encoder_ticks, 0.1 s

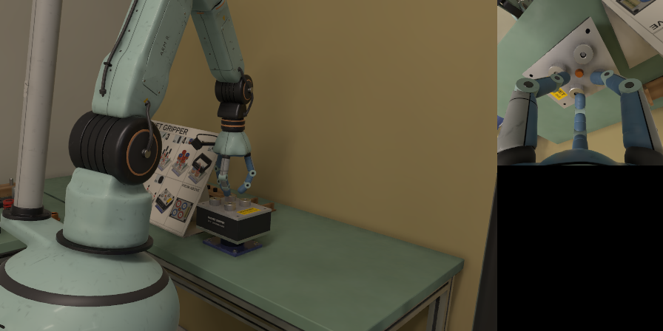R joints -15 12 123 -4 37 -6, 364 103 150, 1 0 -100, 91 41 1, 34, tips 0 -25 146, 22 13 146, -22 13 146. Torso joints 268. Base. Camera -478 -728 472, 72 66 -22, 68 -73 5
1873,2181,3446,2007,2467,1982,34,0,-25,146,22,13,146,-22,13,146,268,0,0,2048

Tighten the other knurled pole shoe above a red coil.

1862,2200,3419,2004,2478,1809,34,0,-24,146,21,13,146,-21,12,146,268,0,0,2048
